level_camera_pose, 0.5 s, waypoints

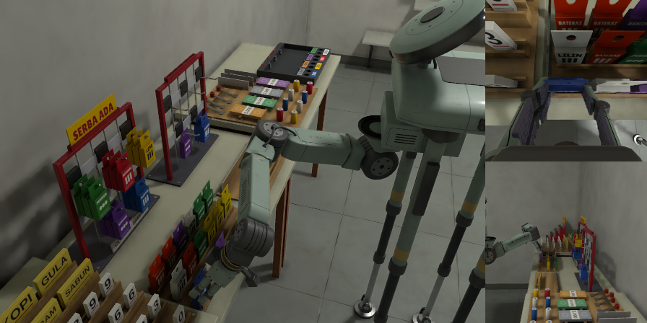R -96 891 698, -47 86 17, 34 0 94, 51. Base. Camera 1729, 0 59 81, 100 0 0
R476723425453586517534500594051 B500500500

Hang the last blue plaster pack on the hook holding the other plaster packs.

R476696428453586517534500594048
